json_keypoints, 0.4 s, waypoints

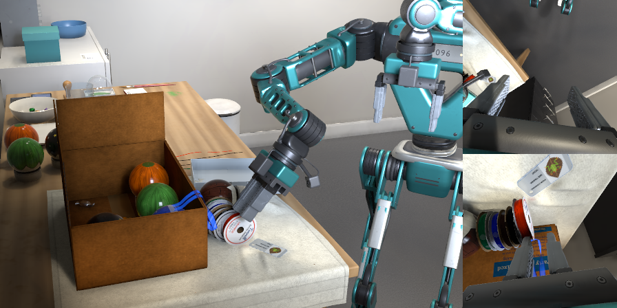R 640 -282 92, 51 -40 -76, 62 78 0, 25. L 472 -19 280, 0 0 -100, 0 100 0, 94. Camera 1571 145 653, -82 -41 -39, -45 89 1
{"right": {"points": [578.7, -233.7, 183.0, 625.9, -299.7, 91.8, 653.7, -264.7, 91.8]}, "left": {"points": [472.1, -19.2, 400.2, 472.1, 37.7, 280.2, 472.2, -76.3, 280.2]}}

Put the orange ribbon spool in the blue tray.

{"right": {"points": [555.6, -217.1, 179.1, 602.1, -282.1, 86.8, 629.6, -246.9, 86.7]}, "left": {"points": [472.5, -19.5, 400.0, 472.5, 37.4, 280.0, 472.6, -76.6, 280.0]}}
